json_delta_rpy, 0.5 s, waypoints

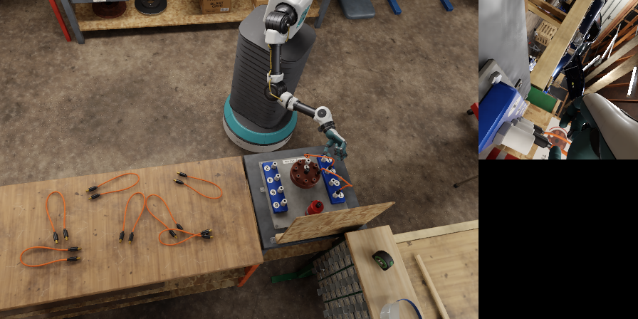R 602 -538 959, 26 -95 -19, 96 26 4, 16, tips 17 25 106, 17 69 108, 6 44 73, -10 40 63, -21 39 58. Base. Camera 536 -1480 2387, -18 42 -89, 83 56 10

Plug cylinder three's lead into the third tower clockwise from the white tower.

{"arm": {"position": {"x": -1.1, "y": 3.6, "z": 1.1}, "rotation": {"roll": 0.0, "pitch": 0.1, "yaw": -0.1}, "thumb": {"thumb_x": 0.0, "thumb_y": 0.2, "thumb_z": 0.0}, "index": {"index_x": 0.0, "index_y": 0.2, "index_z": 0.2}, "middle": {"middle_x": 0.0, "middle_y": 0.1, "middle_z": 0.4}, "ring": {"ring_x": 0.0, "ring_y": 0.0, "ring_z": 3.5}, "little": {"little_x": 0.2, "little_y": 0.2, "little_z": 0.4}}}
